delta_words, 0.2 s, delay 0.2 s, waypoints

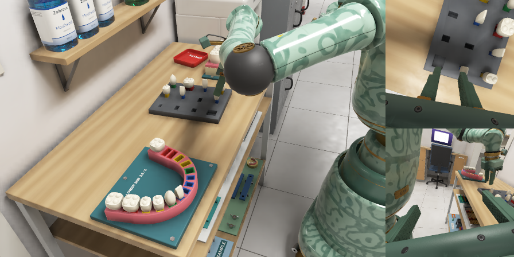R 412 453 1028, -49 10 -87, -82 -41 41, 110. L 45 498 833, -32 94 8, 24 1 97, 32. Camera 589, -4 61 79, 100 7 0

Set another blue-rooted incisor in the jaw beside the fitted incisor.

R right 1 tipaway 0 L right 8 down 3 away 29 cw 5
